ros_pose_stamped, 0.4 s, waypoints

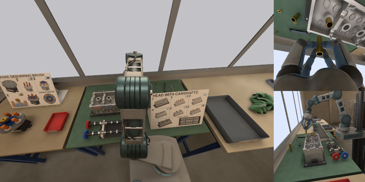R 556 157 236, 31 9 -95, 39 89 22, 18, tips 0 -19 157, 20 0 157, 0 18 157, -17 0 157. Base. Head -6 49. Camera 18 155 743, 66 -7 -75, -10 -99 0
pose: {position: {x: 0.5557, y: 0.1572, z: 0.2359}, orientation: {x: 0.216, y: 0.963, z: 0.080, w: 0.143}}
gripper: {position: 0.0175}
thumb: {thumb_x: 0.0000, thumb_y: -0.0188, thumb_z: 0.1572}
index: {index_x: 0.0196, index_y: 0.0000, index_z: 0.1573}
middle: {middle_x: 0.0000, middle_y: 0.0177, middle_z: 0.1565}
ring: {ring_x: -0.0170, ring_y: 0.0000, ring_z: 0.1567}
base: {forward: 0.0000, left: 0.0000, turn_left: 0.000}
head: {pan: -0.101, tilt: 0.850}

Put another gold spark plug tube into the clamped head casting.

pose: {position: {x: 0.5083, y: 0.2317, z: 0.2431}, orientation: {x: 0.151, y: 0.980, z: 0.076, w: 0.104}}
gripper: {position: 0.0029}
thumb: {thumb_x: 0.0000, thumb_y: -0.0109, thumb_z: 0.1537}
index: {index_x: 0.0067, index_y: -0.0010, index_z: 0.1513}
middle: {middle_x: 0.0020, middle_y: 0.0087, middle_z: 0.1525}
ring: {ring_x: -0.0077, ring_y: -0.0010, ring_z: 0.1525}
base: {forward: 0.0002, left: 0.0000, turn_left: 0.000}
head: {pan: -0.104, tilt: 0.850}
